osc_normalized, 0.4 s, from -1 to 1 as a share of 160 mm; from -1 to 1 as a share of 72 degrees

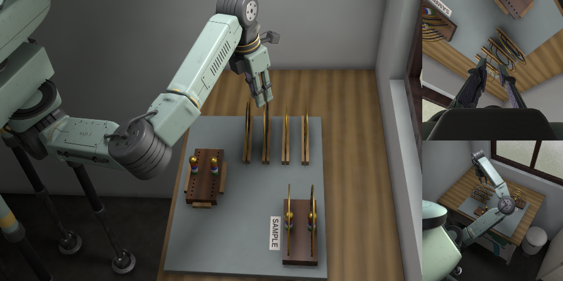R 657 296 238, 14 5 -99, -86 50 -10, 24. Base. Camera 1046 -574 1126, -36 57 -74, 90 43 -10

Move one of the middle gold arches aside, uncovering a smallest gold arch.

[0.304, 0.301, -0.101, -0.048, -0.057, 0.342, 0.60, 0.000, 0.000, 0.000]
